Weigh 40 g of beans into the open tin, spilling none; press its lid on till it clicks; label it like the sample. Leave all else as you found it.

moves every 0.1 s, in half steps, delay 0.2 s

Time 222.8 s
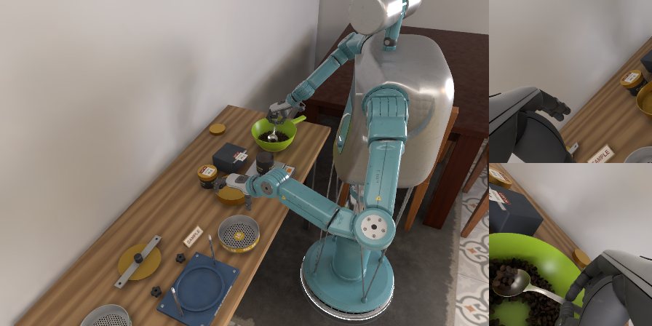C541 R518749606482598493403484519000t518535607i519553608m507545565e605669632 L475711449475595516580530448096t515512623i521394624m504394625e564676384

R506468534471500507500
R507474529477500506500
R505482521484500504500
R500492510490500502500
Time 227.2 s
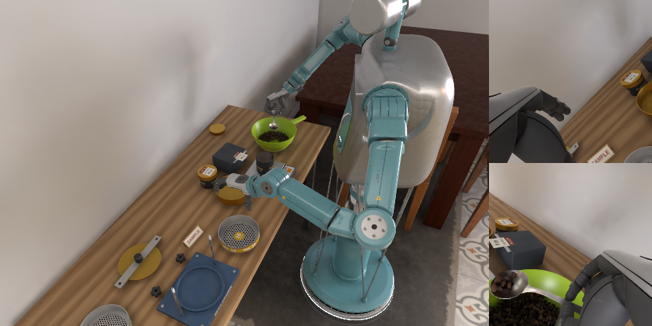C541 R515738604487590459401491510000t518535607i519553608m507545565e600652637 L475711449475595516580530448096t515512623i521394624m504394625e564676384

R452504394491474488500
R450510389493478487500
R452516394494480491500
R460518411494484493500
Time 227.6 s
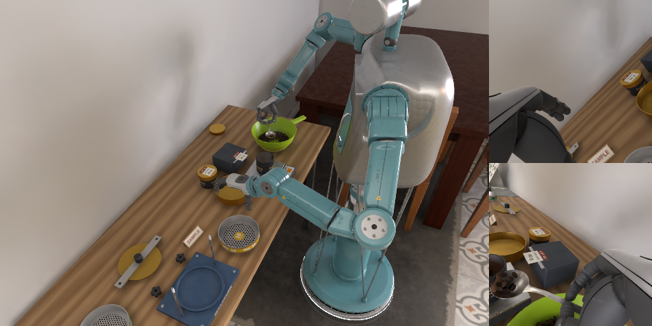C541 R505738581505587452400500490000t518535607i519553608m507545565e571645628 L475711449475595516580530448096t515512623i521394624m504394625e564676384

R470518429495488495500
R478516450497490497500
R486512466497494497500
R492506483t501504497
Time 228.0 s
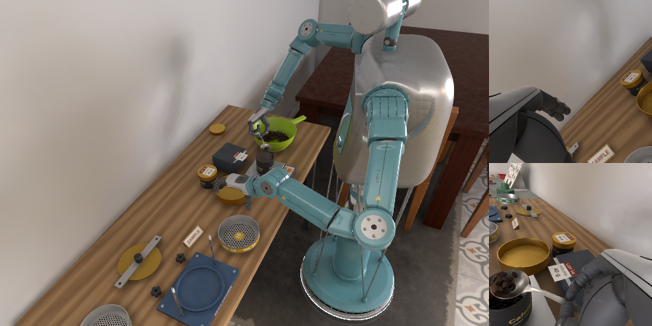C541 R499741566513585449402503481000t518535607i519553608m507545565e558646619 L475711449475595516580530448096t515512623i521394624m504394625e564676384

hold
hold
hold
hold
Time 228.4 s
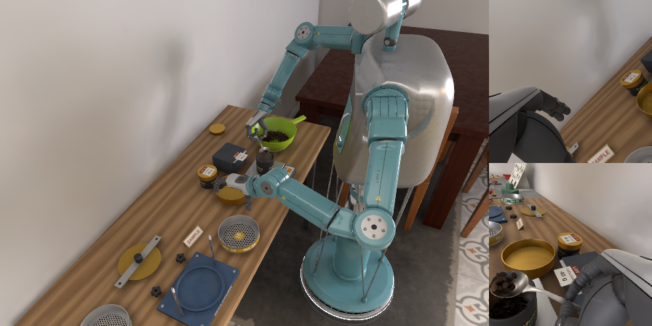C541 R497743563515585449402504479000t518535606i519553608m507545565e554647614 L475711449475595516580530448096t515512623i521394624m504394625e564676384

hold
hold
hold
R500494500511498512500
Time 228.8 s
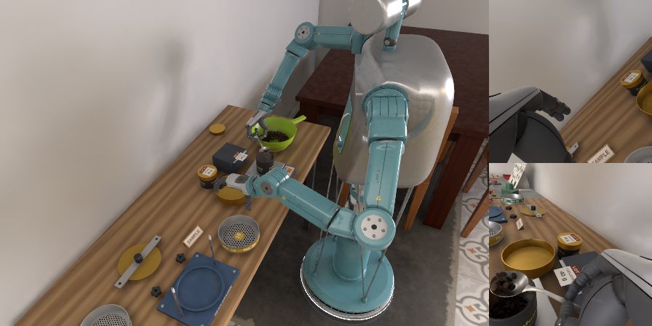C541 R497743563515585449402504479000t518535606i519553608m507545565e554648614 L475711448475595516580530448096t515512623i521394624m504394625e564676384

R498488499525496525500
R501480494540494540500
R502472491551492549500e574564544
R502466491559492556500e557558523
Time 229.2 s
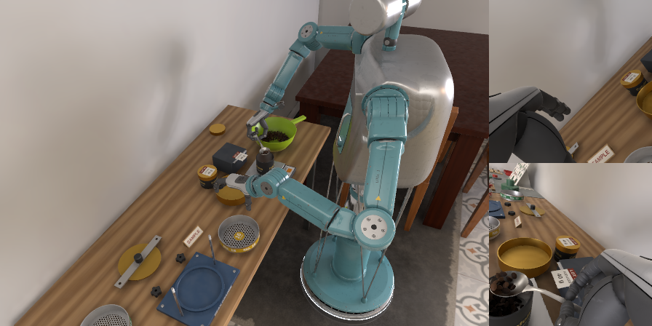C541 R497741562501593464403492476000t518535606i519553608m507545565e563653621 L475711449475595516580530448096t515512623i521394624m504394625e564676384

R505464480559492558500e532550503
R512468472558492554500e510542489
R518472465557492548500
R522478462556492544500
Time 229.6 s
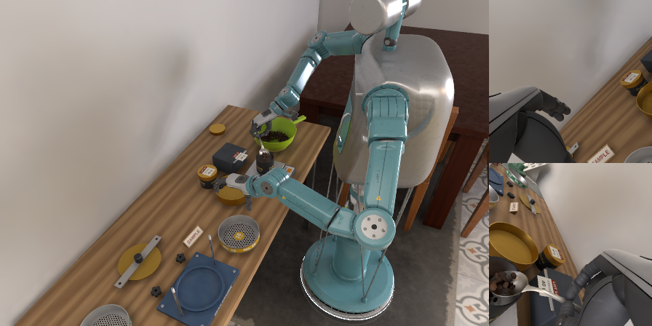C541 R497734561464593506413469461000t518535606i519553608m507545565e571664623 L475711448475595516580530448096t515512623i521394624m504394625e564676384

R525482459554490545500
R529488458554490545500e476546452
R533492457554490546500e476548444
R539498456557490550500e483556436
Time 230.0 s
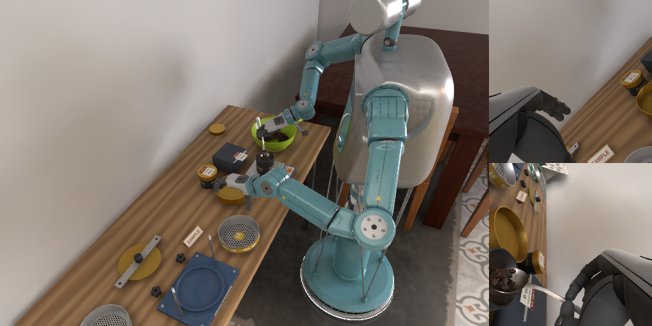C541 R501729553436568536428464441000t518536605i519553608m507545565e566673615 L475711449475595516580530448096t515512623i521394624m504394625e564677384

R543504455558490554500t500503500e491560430
R543512457554490555500e504564431
R542518461550490554500e527566442
R536520469542492545500e535558457
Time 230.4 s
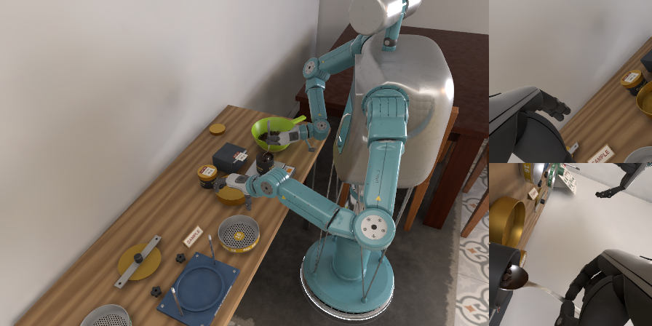C541 R509728544416520550446469422000t518536606i519553608m507545565e564686601 L475711448475595516580530448096t515512623i521394624m504394625e564676384

R527518477533494535500e536544469
R515512486522496521500e525528484
R507506494
R500502500502498501500
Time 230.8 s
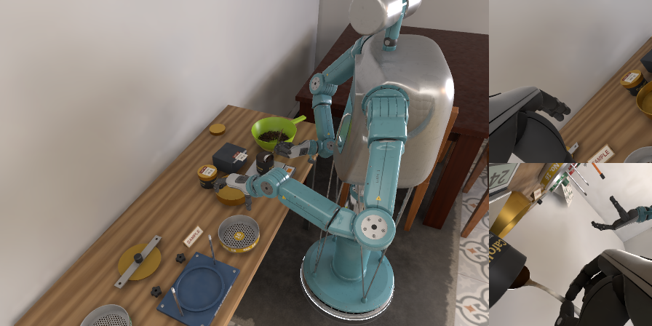C541 R515730539413486547457477413000t518536606i519553608m507545565e570694594 L475711449475595516580530448096t515512623i521394624m504394625e564676384

hold
hold
R500500500
hold
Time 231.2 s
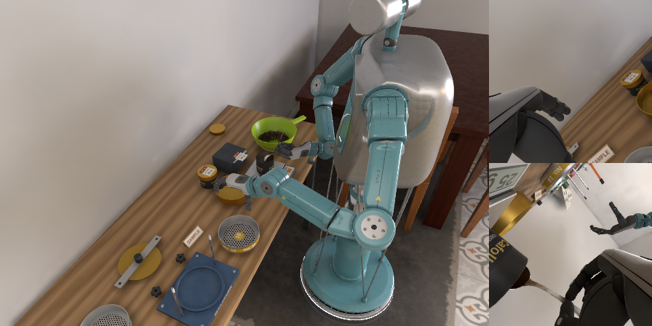C541 R515730538413483546458478412000t518536606i519553608m507545565e571696593 L475711449475595516580530448096t515512623i521394624m504394625e564677384

R499498502498500499500
R481482515478506477500
R459460535452512448500
R447454546435512436500e491436580
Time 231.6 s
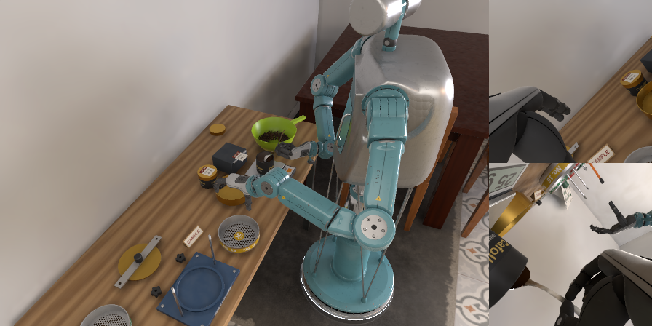C541 R513729540413492548455476414000t518536606i519553608m507545565e571694596 L475711448475595516580530448096t515512623i521394624m504394625e564677384

R447462552431512434500e493426580
R450476555429512435500e502424578
R454486556429512437500e511426571
R470494538450508456500
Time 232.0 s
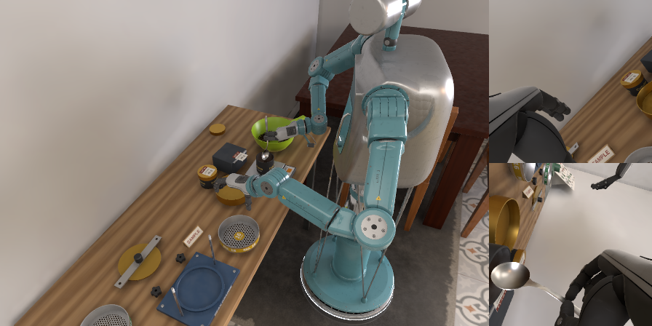C541 R504724549425548545436465432000t518536606i519553608m507545565e570684609 L475711449475595516580530448096t515512623i521394624m504394625e564676384

R489498515479504482500
R499500502
hold
hold
